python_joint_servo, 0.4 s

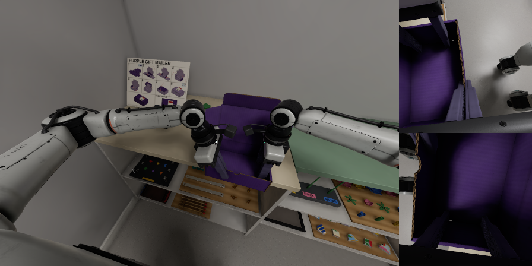R joints 85 29 -91 89 84 -88 -27, 494 -131 878, 0 -3 -100, 100 -4 0, 70. L joints 76 32 -81 106 88 -71 -21, 422 1 907, -2 -43 -90, -100 4 0, 3. Torso joints 357. Base. Head 15 42. Camera 151 21 1333, 72 19 -67, 26 -97 0
right.servo_j([1.481, 0.504, -1.584, 1.562, 1.474, -1.541, -0.474])
right.gripper.move(0.070)
left.servo_j([1.328, 0.567, -1.409, 1.850, 1.538, -1.236, -0.374])
left.gripper.move(0.003)
torso.move(0.357)
base.move(0.000, 0.000, 0.000)
head.move(0.261, 0.732)

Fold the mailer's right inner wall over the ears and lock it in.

right.servo_j([1.598, 0.496, -1.667, 1.815, 1.282, -1.552, -0.259])
left.servo_j([1.338, 0.579, -1.405, 1.859, 1.539, -1.251, -0.352])
left.gripper.move(0.000)
torso.move(0.352)
head.move(0.260, 0.732)
